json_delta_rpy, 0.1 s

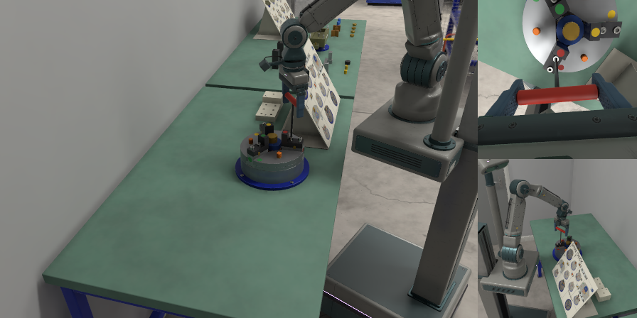R 309 359 1080, -1 -2 -100, 85 -53 0, 95. Base. Camera -357 1366 1679, 56 -62 -55, -76 -65 -4

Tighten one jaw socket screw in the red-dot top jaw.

{"arm": {"position": {"x": -0.4, "y": 0.9, "z": 0.0}, "rotation": {"roll": 0.3, "pitch": 0.2, "yaw": -11.7}, "grip": 0.77}}
